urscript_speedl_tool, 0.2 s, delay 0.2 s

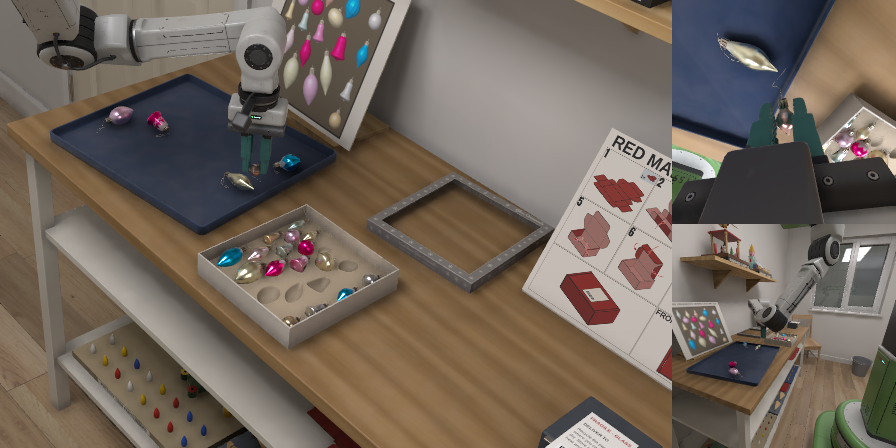R -55 995 1538, 0 100 0, 100 0 -8, 20. Base. Camera 1087, 5 59 81, 100 -9 0

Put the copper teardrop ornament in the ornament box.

speedl(in_tool([-0.119, 0.239, 0.001, -0.03, 0.00, 1.14]), a=5)
rq_move(207)
set_base([0.000, 0.000, 0.00])
